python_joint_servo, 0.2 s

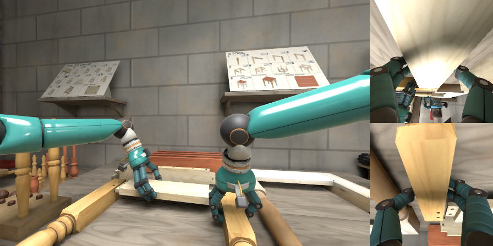R joints 108 41 -89 96 66 -71 -8, 553 -30 717, 30 0 -96, -7 100 -2, 46, tips 0 -32 145, 12 31 146, -12 31 146. L joints 75 55 -38 71 94 -78 -155, 613 214 734, 4 -51 -86, 100 7 0, 74, tips 0 47 145, 12 -44 146, -12 -45 147. Torso joints 365. Base. Head 12 0. Camera 181 19 959, 98 21 -1, 21 -98 0
right.servo_j([1.884, 0.710, -1.559, 1.672, 1.151, -1.235, -0.146])
right.gripper.move(0.046)
right.move_thumb(0.000, -0.032, 0.145)
right.move_index(0.012, 0.031, 0.146)
right.move_middle(-0.012, 0.031, 0.146)
left.servo_j([1.305, 0.968, -0.661, 1.236, 1.636, -1.355, -2.703])
left.gripper.move(0.074)
left.move_thumb(0.000, 0.047, 0.145)
left.move_index(0.012, -0.044, 0.146)
left.move_middle(-0.012, -0.045, 0.147)
torso.move(0.365)
base.move(0.000, 0.000, 0.000)
head.move(0.211, 0.008)

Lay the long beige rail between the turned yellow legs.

right.servo_j([1.884, 0.708, -1.559, 1.672, 1.151, -1.236, -0.143])
right.gripper.move(0.031)
right.move_thumb(0.000, 0.000, 0.133)
right.move_index(0.012, 0.006, 0.139)
right.move_middle(-0.012, 0.006, 0.139)
left.servo_j([1.295, 0.970, -0.656, 1.245, 1.638, -1.344, -2.696])
left.gripper.move(0.060)
left.move_thumb(0.000, 0.013, 0.138)
left.move_index(0.012, -0.017, 0.141)
left.move_middle(-0.012, -0.016, 0.142)
